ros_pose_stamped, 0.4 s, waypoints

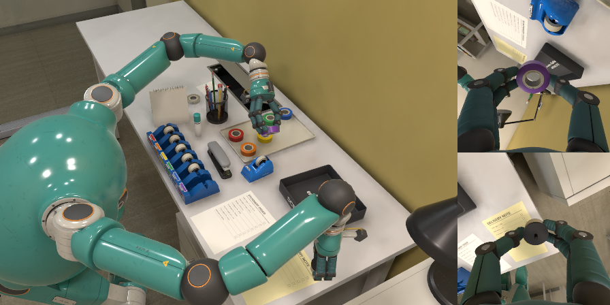R 637 -309 123, 0 1 -100, -9 -100 -1, 25, tips 0 -20 144, 12 22 146, -12 22 146. L 598 142 169, 10 -76 -64, 77 47 -43, 46, tips 0 32 145, 12 -31 147, -12 -31 147. Base. Camera 370 -838 985, 8 73 -68, 99 -11 0
right_pose: {position: {x: 0.6369, y: -0.3091, z: 0.1229}, orientation: {x: -0.999, y: 0.045, z: 0.000, w: 0.003}}
right_gripper: {position: 0.0254}
right_thumb: {thumb_x: 0.0000, thumb_y: -0.0204, thumb_z: 0.1443}
right_index: {index_x: 0.0115, index_y: 0.0219, index_z: 0.1461}
right_middle: {middle_x: -0.0115, middle_y: 0.0222, middle_z: 0.1462}
left_pose: {position: {x: 0.5977, y: 0.1418, z: 0.1685}, orientation: {x: 0.369, y: 0.827, z: -0.361, w: 0.224}}
left_gripper: {position: 0.0463}
left_thumb: {thumb_x: 0.0000, thumb_y: 0.0322, thumb_z: 0.1452}
left_index: {index_x: 0.0115, index_y: -0.0314, index_z: 0.1468}
left_middle: {middle_x: -0.0115, middle_y: -0.0310, middle_z: 0.1468}
base: {forward: 0.0000, left: 0.0000, turn_left: 0.000}

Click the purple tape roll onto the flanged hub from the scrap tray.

right_pose: {position: {x: 0.6368, y: -0.3090, z: 0.1239}, orientation: {x: -0.999, y: 0.047, z: 0.002, w: 0.011}}
right_gripper: {position: 0.0104}
right_thumb: {thumb_x: 0.0000, thumb_y: 0.0206, thumb_z: 0.1183}
right_index: {index_x: 0.0115, index_y: -0.0150, index_z: 0.1271}
right_middle: {middle_x: -0.0115, middle_y: -0.0148, middle_z: 0.1282}
left_pose: {position: {x: 0.5491, y: 0.1060, z: 0.2563}, orientation: {x: 0.468, y: 0.652, z: -0.437, w: 0.407}}
left_gripper: {position: 0.0313}
left_thumb: {thumb_x: 0.0000, thumb_y: 0.0161, thumb_z: 0.1413}
left_index: {index_x: 0.0115, index_y: -0.0186, index_z: 0.1439}
left_middle: {middle_x: -0.0115, middle_y: -0.0171, middle_z: 0.1438}
base: {forward: -0.0003, left: 0.0003, turn_left: 0.000}
